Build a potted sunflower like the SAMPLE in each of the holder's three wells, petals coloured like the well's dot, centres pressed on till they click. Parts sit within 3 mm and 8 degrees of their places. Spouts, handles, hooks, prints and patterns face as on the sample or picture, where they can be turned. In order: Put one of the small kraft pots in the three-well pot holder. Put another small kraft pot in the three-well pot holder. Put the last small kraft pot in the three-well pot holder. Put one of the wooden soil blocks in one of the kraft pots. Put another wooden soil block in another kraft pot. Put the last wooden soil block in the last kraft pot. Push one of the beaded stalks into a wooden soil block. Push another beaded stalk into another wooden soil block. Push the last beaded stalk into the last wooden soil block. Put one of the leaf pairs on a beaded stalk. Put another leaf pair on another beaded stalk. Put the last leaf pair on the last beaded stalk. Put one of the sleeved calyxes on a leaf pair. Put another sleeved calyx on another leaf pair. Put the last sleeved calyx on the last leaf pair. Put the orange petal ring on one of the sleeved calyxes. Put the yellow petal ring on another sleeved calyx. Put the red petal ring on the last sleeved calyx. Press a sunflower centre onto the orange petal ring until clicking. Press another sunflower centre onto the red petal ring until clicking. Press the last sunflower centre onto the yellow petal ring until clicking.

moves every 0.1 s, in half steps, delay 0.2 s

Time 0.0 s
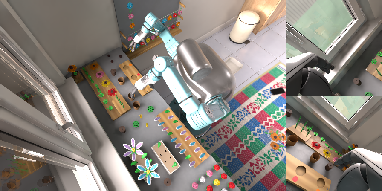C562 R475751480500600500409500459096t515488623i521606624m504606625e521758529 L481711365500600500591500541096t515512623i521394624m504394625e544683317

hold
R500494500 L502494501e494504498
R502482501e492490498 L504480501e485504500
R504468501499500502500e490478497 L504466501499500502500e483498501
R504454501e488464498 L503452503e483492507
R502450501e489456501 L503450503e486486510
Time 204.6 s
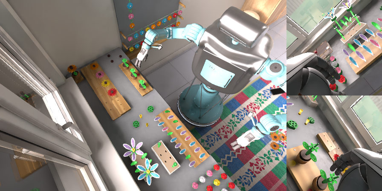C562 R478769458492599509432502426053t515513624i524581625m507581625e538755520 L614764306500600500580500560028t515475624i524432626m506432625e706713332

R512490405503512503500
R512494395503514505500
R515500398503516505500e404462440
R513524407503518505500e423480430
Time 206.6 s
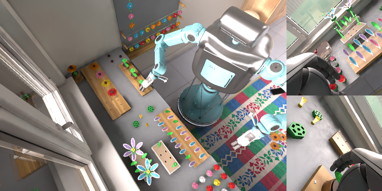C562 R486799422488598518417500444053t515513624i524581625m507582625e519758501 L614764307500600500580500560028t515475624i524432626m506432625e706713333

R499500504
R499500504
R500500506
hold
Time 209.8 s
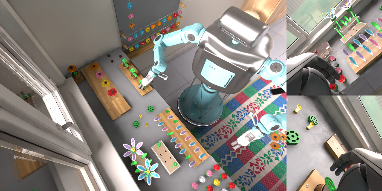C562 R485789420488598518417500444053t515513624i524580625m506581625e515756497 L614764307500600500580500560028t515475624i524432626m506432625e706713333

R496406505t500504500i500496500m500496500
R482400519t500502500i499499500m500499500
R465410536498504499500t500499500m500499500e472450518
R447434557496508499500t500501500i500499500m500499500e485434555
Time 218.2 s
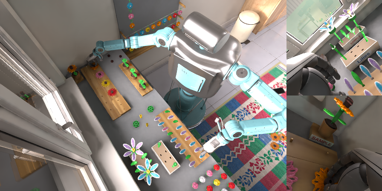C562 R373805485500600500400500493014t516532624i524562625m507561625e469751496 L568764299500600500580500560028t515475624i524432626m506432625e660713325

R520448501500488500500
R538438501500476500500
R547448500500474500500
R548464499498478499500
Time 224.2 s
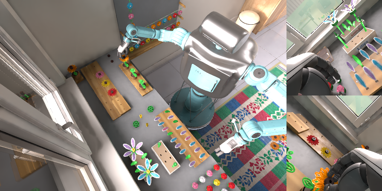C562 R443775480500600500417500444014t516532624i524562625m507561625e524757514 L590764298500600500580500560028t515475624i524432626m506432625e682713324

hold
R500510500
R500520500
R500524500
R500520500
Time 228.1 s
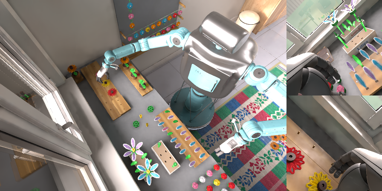C562 R402799442500600500418500443037t515521624i524573626m507573625e486750488 L590764298500600500580500560028t515475624i524432626m506432625e682713324

R500538500t500501500i500499500m500499500
R500534500t500503500i500498500m500498500
R500522500500502500500t500499500
Rt500502500
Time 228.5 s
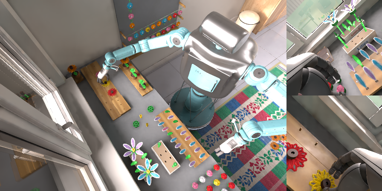C562 R402805442500600500418500443030t515525624i524570625m507571625e487753486 L590764298500600500580500560028t515475624i524432626m506432625e682713324

Rt500498500
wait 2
Rt500501500i500498500m500498500
R502502501t500503500i500496500m500496500
Ri500495500m500496500
Rt500504500i500495500m500496500
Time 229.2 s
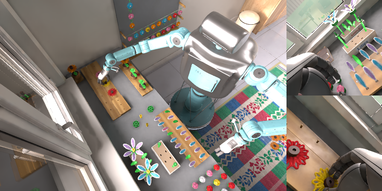C562 R402807442500600500417500444028t515525624i524568625m507568625e487753486 L590764298500600500580500560028t515475624i524432626m506432625e682713324

Ri500495500m500496500
Rt500503500i500495500m500496500
Rt500503500i500495500m500496500
Rt500504500i500499500m500496500
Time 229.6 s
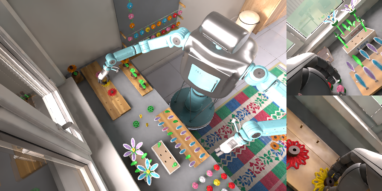C562 R402806442500600500417500444019t515529624i524562626m507563625e487753486 L590764298500600500580500560028t515475624i524432626m506432625e682713324

Rt500501500i500498499m499500500
Rt500504499i499497499m500499499
Rt500507498i499495499m500497499
Rm500497499
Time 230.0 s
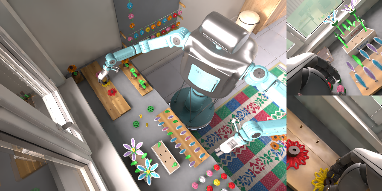C562 R402806442500600500417500444016t515530624i524561626m506561625e487753486 L590764298500600500580500560028t515475624i524432626m506432625e682713324

Rt501508498i499494498m500496498
hold
Rm500497499
hold
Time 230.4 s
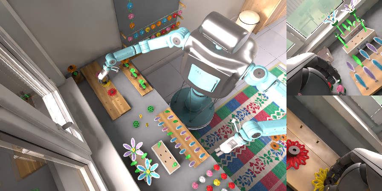C562 R402806442500600500417500444015t515530624i524560625m506560625e487753486 L590764298500600500580500560028t515475624i524432626m506432625e682713324

R500500500
R498498499
R498490499
R498478499
R500468500
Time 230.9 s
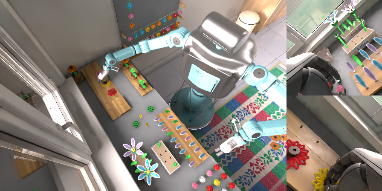C562 R402806442500600500417500444015t515530624i524560625m507561625e487753486 L590764298500600500580500560028t515475624i524432626m506432625e682713324

R501462498500498500500
R514448496500490500500
R528434492500482500500
R548432486500474500500
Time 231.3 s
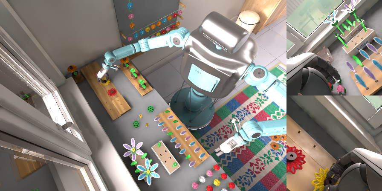C562 R403797442500600500419500442015t515530624i524560625m507561625e486750489 L590764298500600500580500560028t515475624i524432626m506432625e682713324

R561440483498468499500
R557456485498470499500
R547470487500476500500
R541478488501480498500
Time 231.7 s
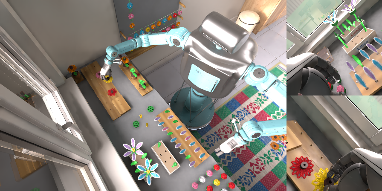C562 R414785439499600500432499426015t515530624i524560625m507561625e488746497 L590764298500600500580500560028t515475624i524432626m506432625e682713324

R539478488500480497500
R539478488498478499500
R540480489500478500500
R540482489500478500500
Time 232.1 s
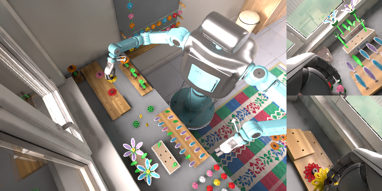C562 R423780436500600500444500417015t515530624i524560625m507561625e490746500 L590764298500600500580500560028t515475624i524432626m506432625e682713324

R540482489498478499500
R540482489500478497500
R540480489501478498500
R541480488500478500500
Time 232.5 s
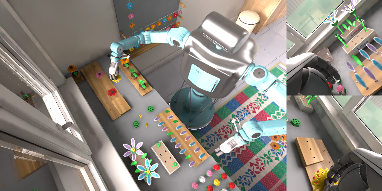C562 R432776434500600500458500409015t515530624i524560625m507561625e492745502 L590764298500600500580500560028t515475624i524432626m506432625e682713324

R541482488500478500500
R540482489498478499500
R540482489498478499500
R540482489500480500500
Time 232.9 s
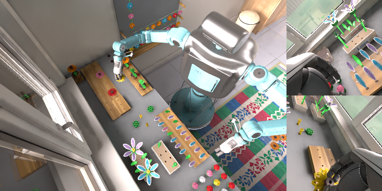C562 R440772431500600500474500403015t515530624i524560625m507561625e492745503 L590764298500600500580500560028t515475624i524432626m506432625e682713324

R544480487501478498500
R558476483501474498500
R575472479500470500500
R585478477498472499500
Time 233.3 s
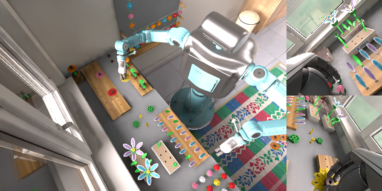C562 R451768429500600500491500400015t515530624i524560625m507561625e492744504 L590764298500600500580500560028t515475624i524432626m506432625e682713324

R583490478500478497500
R561510483501488498500
R535524490
R517522496
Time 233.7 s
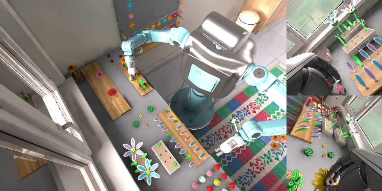C562 R467765424500600500507500400015t515530624i524560625m507561625e494746505 L590764298500600500580500560028t515475624i524432626m506432625e682713324

R507512498498500499500
hold
R500502500
hold
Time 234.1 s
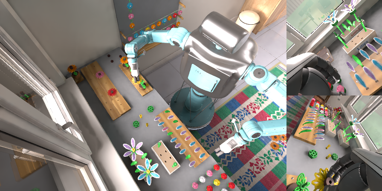C562 R469769424500600500507500400015t515530624i524560625m507561625e496748505 L590764298500600500580500560028t515475624i524432626m506432625e682713324

hold
R512502507
R525506513
R531508516
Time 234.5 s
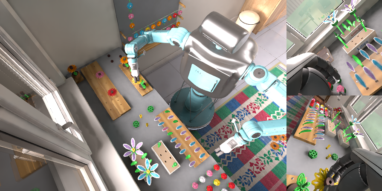C562 R470769424500600500507500400015t515530624i524560625m507561625e497748505 L590764298500600500580500560028t515475624i524432626m506432625e682713324

R527508515
R524510512500498500500
R518512510
R510512506
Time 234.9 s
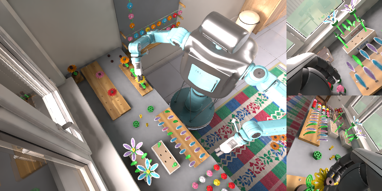C562 R476771427500600500507500400015t515530624i524560625m507561625e503751508 L590764298500600500580500560028t515475624i524432626m506432625e682713324

R506512502
R503514500
R500512500
R499512502t502508498i499496499m500496499
